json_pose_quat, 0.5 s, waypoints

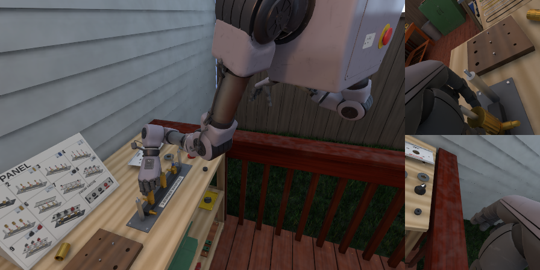R 400 -330 286, 0 0 -100, 100 0 0, 96, tips 15 -12 123, 26 105 124, 5 106 125, -16 106 122, -40 102 103. L 402 341 100, -1 -1 -100, 72 -69 0, 12, tips 13 -27 124, 22 -64 125, 5 -44 70, -11 -40 61, -27 -38 56. Base. Camera -223 548 686, 69 -54 -49, -63 -77 -4
{"right": {"position": [0.400, -0.330, 0.286], "rotation": [0.002, -0.706, -0.708, 0.001], "gripper": 0.096, "thumb": [0.015, -0.012, 0.123], "index": [0.026, 0.105, 0.124], "middle": [0.005, 0.106, 0.125], "ring": [-0.016, 0.106, 0.122], "little": [-0.040, 0.102, 0.103]}, "left": {"position": [0.402, 0.341, 0.100], "rotation": [0.001, 0.919, 0.393, -0.005], "gripper": 0.012, "thumb": [0.013, -0.027, 0.124], "index": [0.022, -0.064, 0.125], "middle": [0.005, -0.044, 0.070], "ring": [-0.011, -0.040, 0.061], "little": [-0.027, -0.038, 0.056]}, "base": [0.000, 0.000, 0.000]}

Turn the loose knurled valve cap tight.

{"right": {"position": [0.399, -0.330, 0.286]}, "left": {"position": [0.402, 0.346, 0.100], "rotation": [0.003, 0.981, -0.193, -0.001], "gripper": 0.000, "thumb": [0.019, -0.058, 0.112], "index": [0.020, -0.035, 0.112], "middle": [0.005, -0.044, 0.065], "ring": [-0.011, -0.041, 0.057], "little": [-0.027, -0.039, 0.052]}}
